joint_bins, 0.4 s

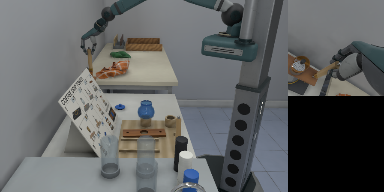R joints -29 63 56 25 0, 718 385 296, 0 0 -100, 87 49 0, 14, tips 16 31 125, 24 60 126, 6 61 125. Torso joints 753. Base. Camera -342 1360 600, 53 -76 -37, -82 -58 2

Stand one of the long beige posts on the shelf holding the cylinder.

128 135 124 125 128 1 128 128 128 128 128 128 128 128 128 128 128 128 128
